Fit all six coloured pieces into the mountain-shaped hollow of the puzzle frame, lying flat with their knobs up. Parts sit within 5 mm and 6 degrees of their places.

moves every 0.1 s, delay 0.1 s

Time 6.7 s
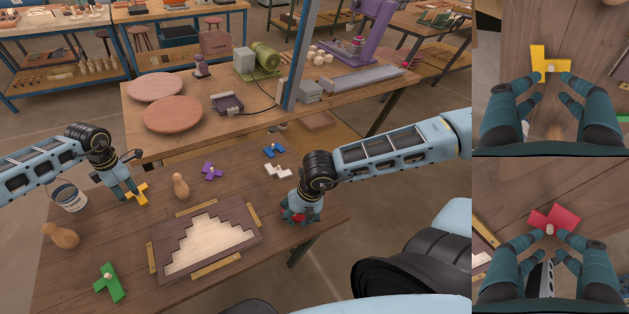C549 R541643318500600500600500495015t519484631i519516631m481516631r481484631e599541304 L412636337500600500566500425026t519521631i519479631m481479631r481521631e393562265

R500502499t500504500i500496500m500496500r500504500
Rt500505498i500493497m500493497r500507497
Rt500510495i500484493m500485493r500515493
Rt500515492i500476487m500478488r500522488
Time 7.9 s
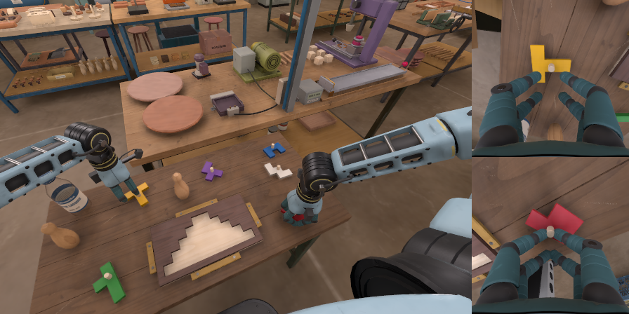C549 R541642318500600500600500495005t519490630i519511630m481505628r481495628e601541302 L412636337500600500566500425026t519521631i519479631m481479631r481521631e393562265

R501466499
R501467499
R500472499
R500479499e508504490
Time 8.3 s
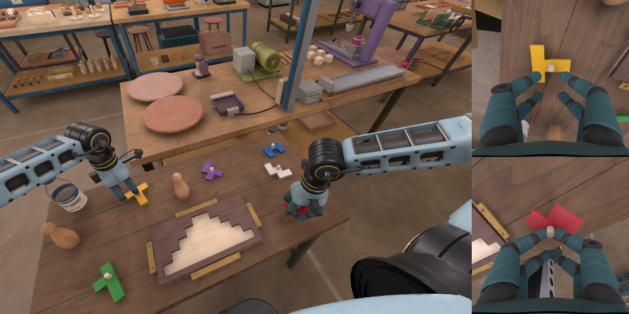C549 R541630319499600500600501495005t519490630i519511630m481505628r481495628e606542295 L412636337500600500566500425026t519521631i519479631m481479631r481521631e393562265

R500488499
hold
R501498498
hold
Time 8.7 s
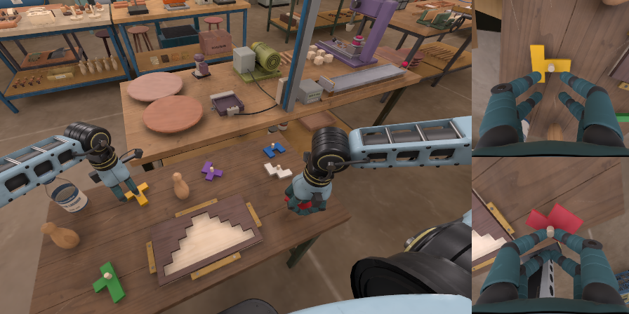C549 R541626319500600500600500495005t519490630i519511630m481505628r481495628e607543293 L412636337500600500566500425026t519521631i519479631m481479631r481521631e393562265

hold
hold
hold
R501500499
R503500500500502500500e503507497
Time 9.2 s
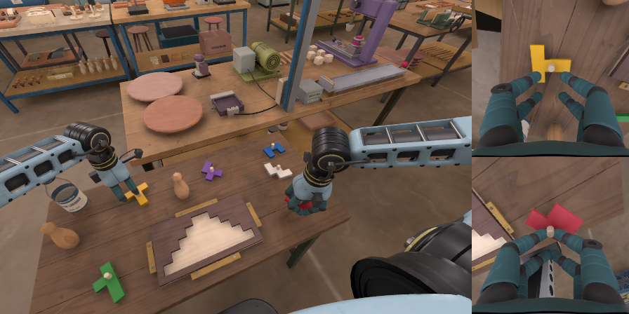C549 R541626318500600500600500495005t519490630i519511630m481505628r481495628e607543293 L412636337500600500566500425026t519521631i519479631m481479631r481521631e393562265

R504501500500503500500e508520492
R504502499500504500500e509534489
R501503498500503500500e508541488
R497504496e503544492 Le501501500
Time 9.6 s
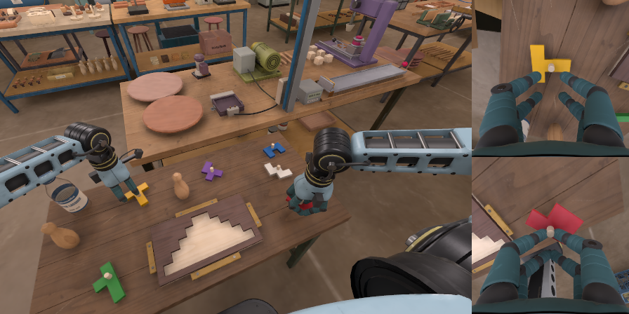C549 R542627319500600500600500491005t519490630i519511630m481505628r481495628e610553290 L412636337500600500566500425026t519521631i519479631m481479631r481521631e393562265

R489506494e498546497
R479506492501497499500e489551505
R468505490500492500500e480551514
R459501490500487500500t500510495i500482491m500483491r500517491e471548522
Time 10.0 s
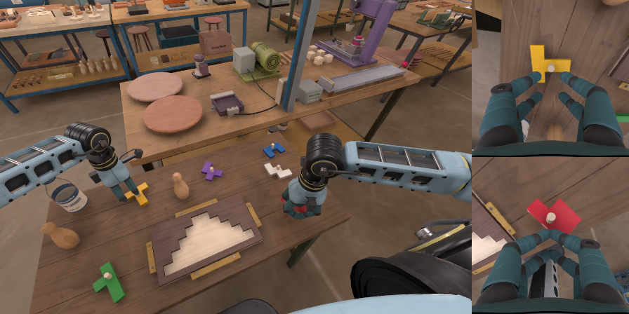C549 R535630316500600500600500494000t519494628i519505627m481505628r481495628e607570291 L412636337500600500566500425026t519521631i519479631m481479631r481521631e393562265

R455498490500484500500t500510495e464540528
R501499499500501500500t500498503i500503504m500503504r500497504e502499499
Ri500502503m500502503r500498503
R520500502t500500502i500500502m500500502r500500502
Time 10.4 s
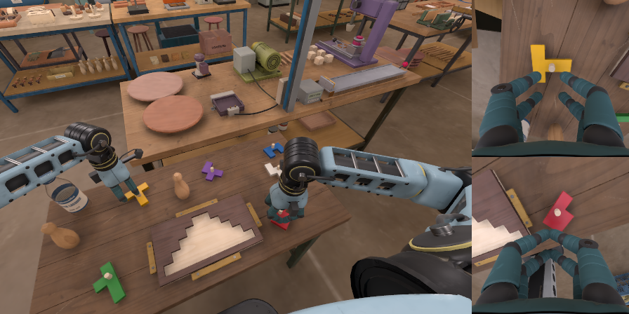C549 R531630315500600499600500498000t519492630i519507630m481507630r481493630e605575293 L413637337500600500566500425026t519521631i519479631m481479631r481521631e394562265

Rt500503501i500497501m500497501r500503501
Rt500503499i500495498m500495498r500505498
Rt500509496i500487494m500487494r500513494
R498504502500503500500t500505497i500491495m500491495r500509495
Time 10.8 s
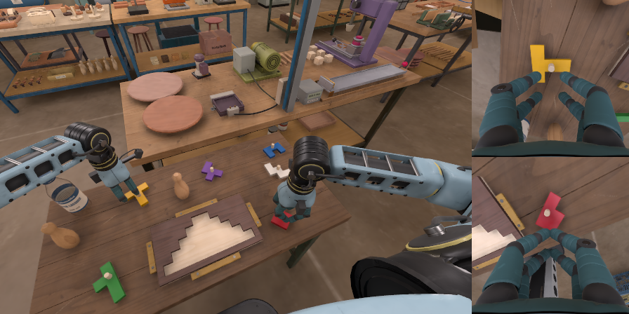C549 R532630316500600499600500497000t519494631i519506631m481506631r481494631e605574293 L412636337500600500566500425026t519521631i519479631m481479631r481521631e394562265

R497509506500507500500t500495499i500503498m500503498r500497498
R496511508500508500500t500486500i500514500m500514500r500486500
R496509507501507500500t500485501i500516501m500516501r500484501
R497507504501505500500t500490501m500512501r500488501
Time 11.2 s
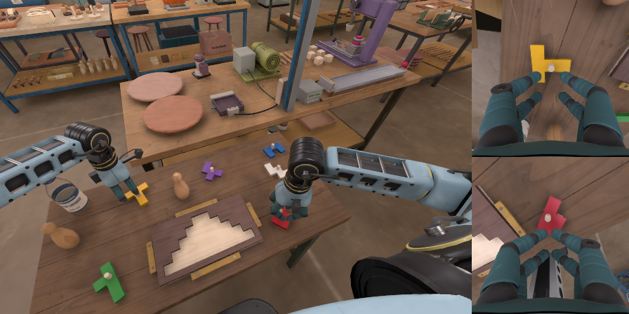C549 R531633318500600499599500489016t519482631i519515630m481515630r481485630e603578293 L412636337500600500566500425026t519521631i519479631m481479631r481521631e393562265

R498506503501504500500
R498506503501504499500
R498505503500504499500
R498504502500503500500
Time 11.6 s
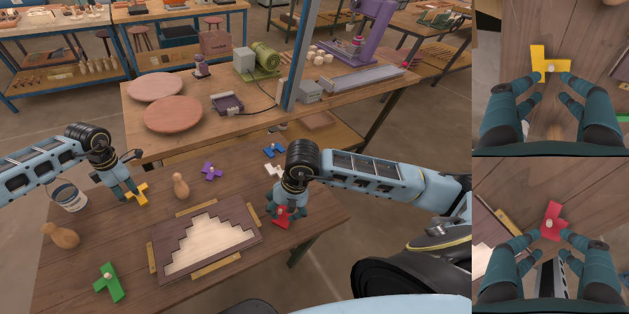C549 R530636320500600500599500484026t519479631i519521631m481521631r481479631e601581294 L412636337500600500566500425026t519521631i519479631m481479631r481521631e393562265

hold
hold
R500499499
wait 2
R500503499
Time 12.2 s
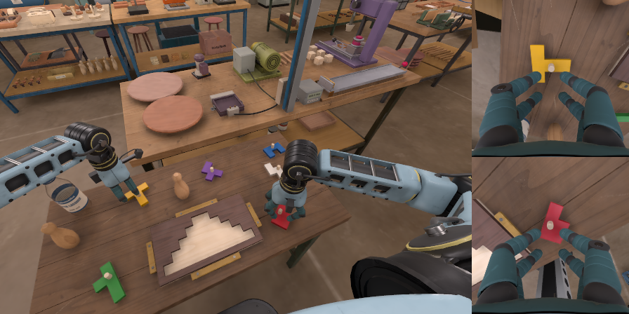C549 R530636320500600500598500482026t519479631i519521631m481521631r481479631e601581293 L412636337500600500566500425026t519521631i519479631m481479631r481521631e393562265

R500509499t500503500i500497500m500498500r500502500
R499514499t500503499i500495499m500496499r500504499
R499518499t500501500i500499500m500499500r500501500
R500517500t500505500i500495500m500496500r500504500
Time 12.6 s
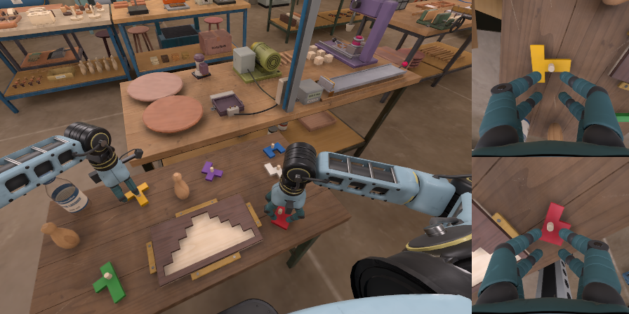C549 R529640320500600500598500482021t519481631i519519631m481519630r481481630e601583293 L412636337500600500566500425026t519521631i519479631m481479631r481521631e393562265

R500513499
R500508499t500505500i500495500m500496500r500504500
R500503499t500505500i500495500m500496500r500504500
Ri500496500m500496500r500504500
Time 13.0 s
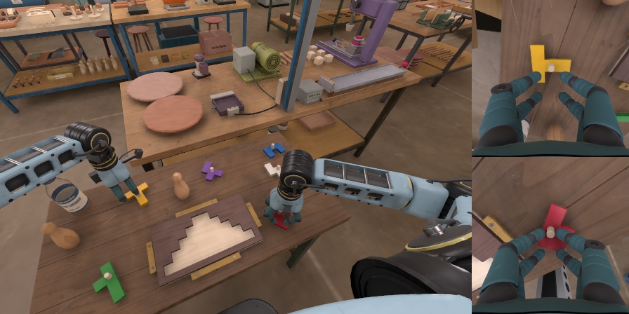C549 R529645320500600499598500482012t519486631i519515631m481516631r481484631e600584292 L412636337500600500566500425026t519521631i519479631m481479631r481521631e393562265

Rt500505500i500495500m500496500r500504500
Rt500499500i500501500m500496501r500504501
Rt500499500m500496501r500504501
Ri500500499m500496500r500504500
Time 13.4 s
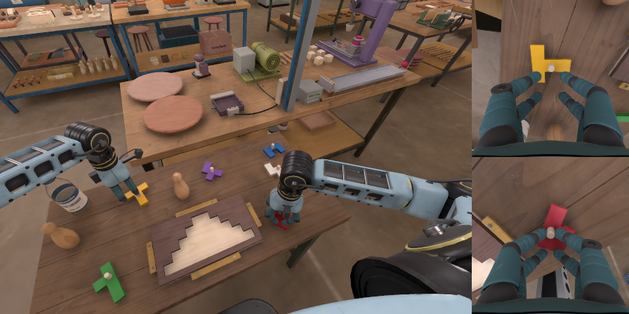C549 R530645320500600500598500482010t519487632i519514632m481511631r481489631e600584292 L412636337500600500566500425026t519521631i519479631m481479631r481521631e393562265

Rm500494500r500505500
Rt500502499i500498499m500496499
Rt500508496i500488495m500490495r500510495
Rt500515494i500479491m500482490r500519490
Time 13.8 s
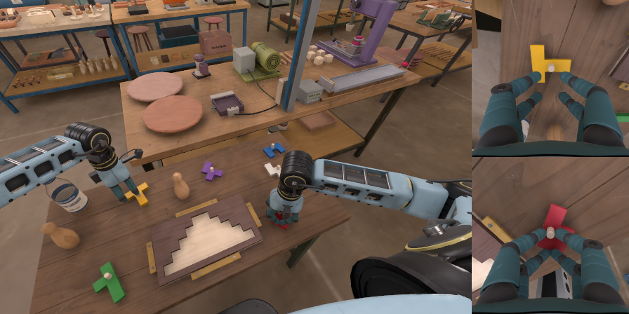C549 R530645320500600500598500482010t519488631i519514631m481507631r481493631e600584292 L412636337500600500566500425026t519521631i519479631m481479631r481521631e393562265

Rt500517492i500474487m500477486r500523485
Rr500522486
hold
hold
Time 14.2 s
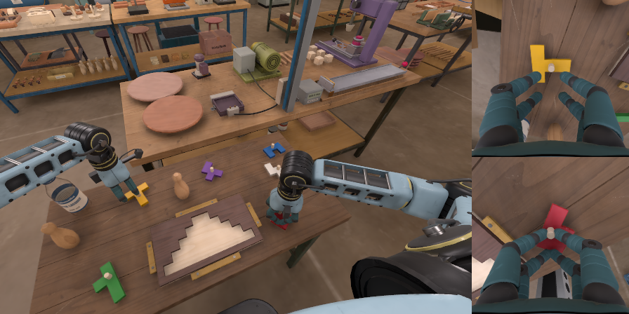C549 R530645320500600500598500482006t519490630i519512630m481505630r481495630e600584292 L412636337500600500566500425026t519521631i519479631m481479631r481521631e393562265

R500493499
R500485499
R497476497501497500500
R493471494500492500500
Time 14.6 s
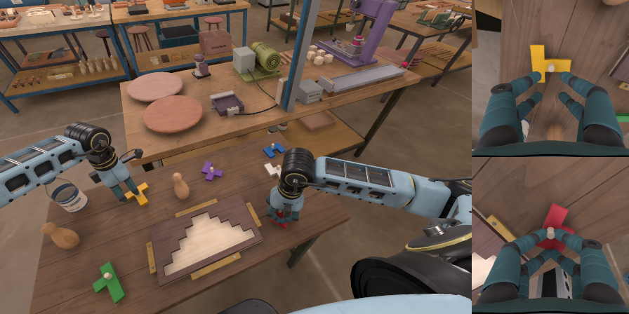C549 R529640320500600500599500483006t519490630i519512631m481505630r481495630e601582293 L412636337500600500566500425026t519521631i519479631m481479631r481521631e393562265

R484474489500480500500
R475482484500468500500
R466491479500458499500
R462496477500453499500
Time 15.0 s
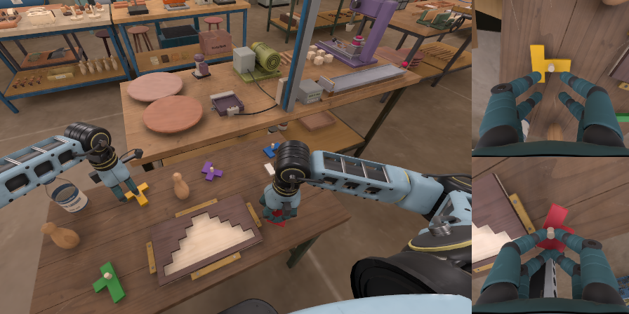C549 R521633315500600500598500518006t519490630i519512631m481505630r481495630e595586297 L412636337500600500566500425026t519521631i519479631m481479631r481521631e393562265

R459499477499450500500
R458500478499450501500e461513522
R457500479499450501500e460505526
R457499480500450500500e458498528
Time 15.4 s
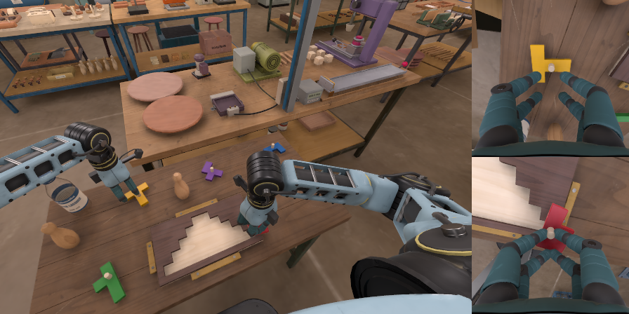C549 R506633307501600500568500573006t519490630i519512631m481505630r481495630e581592305 L412636337500600500566500425026t519521631i519479631m481479631r481521631e393562265

R456499481500450500500e455491529
R455499482500450501500e453490525
R454499482499450501500
R453499482499450501500
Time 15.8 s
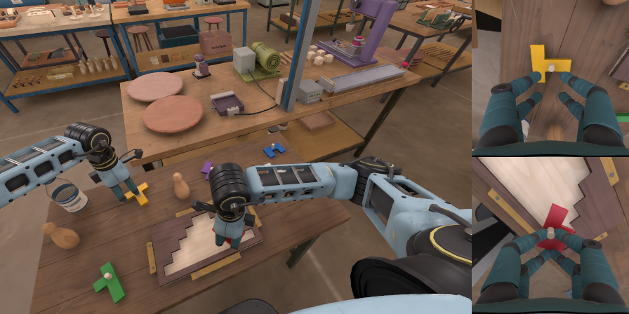C549 R490633301501600500511500599006t519490630i519512631m481505630r481495630e563590314 L412636337500600500566500425026t519521631i519479631m481479631r481521631e394562265

R451499482499450501500
R451500482500450501500
R452502482500453501500
R457505484500458501500
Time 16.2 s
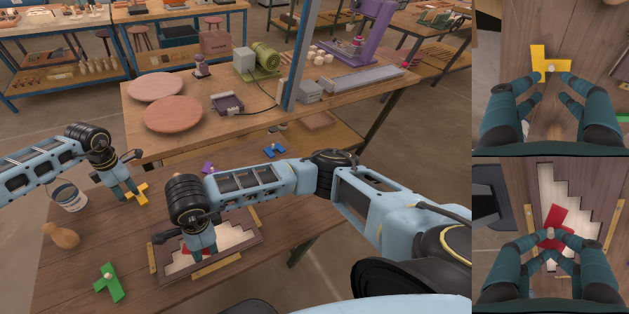C549 R472633295501600501451500587006t519490630i519512631m481505630r481495630e543587317 L413636337500600500566500425026t519521631i519479631m481479631r481521631e394562265

R469511488499470501500
R481516492499482501500
R492516496499492501500e495507495
R498513498500497501500e500508496
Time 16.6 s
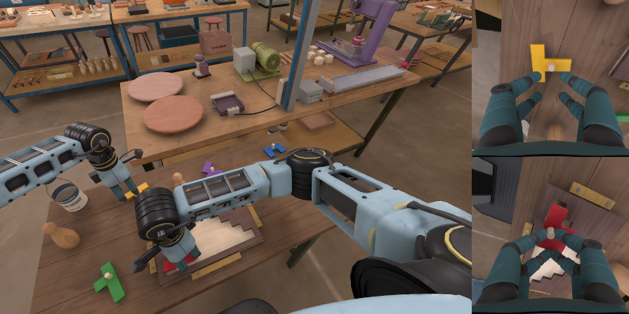C549 R463638291501600500428501569006t519490630i519512631m481505630r481495630e535587316 L413636337500600500566500425026t519521631i519479631m481479631r481521631e394562265

R500508500
hold
hold
hold
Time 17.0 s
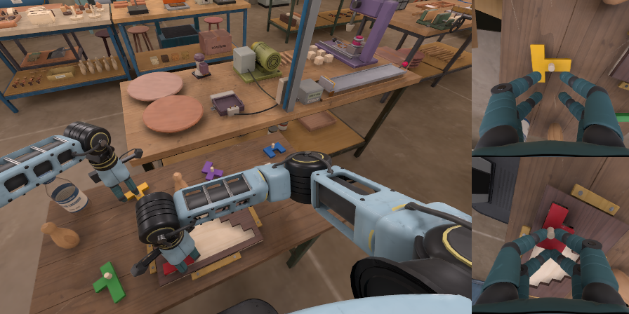C549 R463640292501600500427500569006t519490630i519512631m481505630r481495630e535588315 L413636337500600500566500425026t519521631i519479631m481479631r481521631e394562265

hold
R501500499
R501501499
R501503500
R501505500
R501506500
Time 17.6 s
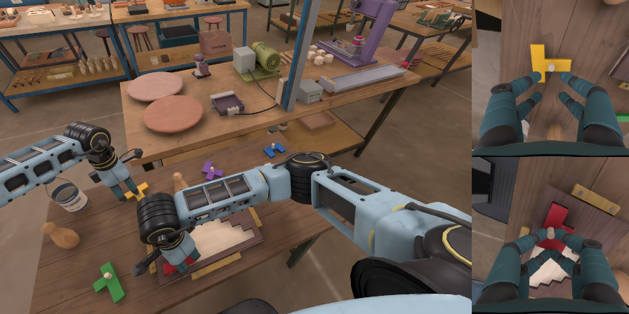C549 R463641292501600500427500569006t519490630i519512631m481505630r481495630e535588315 L413636337500600500566500425026t519521631i519479631m481479631r481521631e394562265

R501506499
R500505499
R499503498500501501500t500515493i500475486
hold
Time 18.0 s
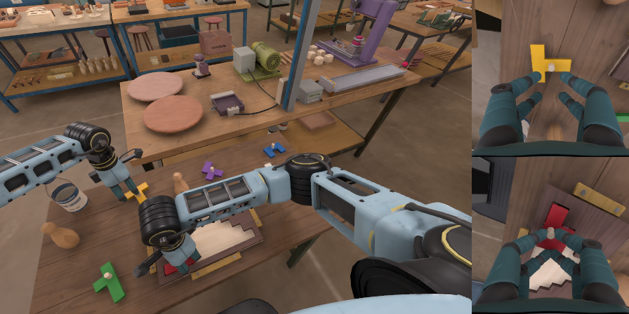C549 R463643291500600500427500569006t519490630i519512630m481505630r481495630e535589315 L413636337500600500566500425026t519521631i519479631m481479631r481521631e394562265

hold
R501500500500500500500
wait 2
Rt500508497i500485494m500488494r500512494
Rt500501500i500499500m500499500r500501500
Rt500498500i500502500m500502500r500498500
Rt500496500i500504500m500504500r500496500
Rt500494500i500506500m500509500r500491500
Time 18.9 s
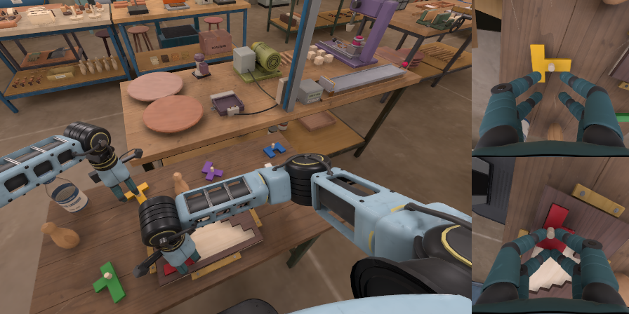C549 R462643291500600500428500569010t519488631i519514631m481507631r481493631e535589315 L413636337500600500566500425026t519521631i519479631m481479631r481521631e394562265

Rt500494500i500506500m500509500r500491500
Rt500497500i500502500
Rm500504500
R501497499r500498500
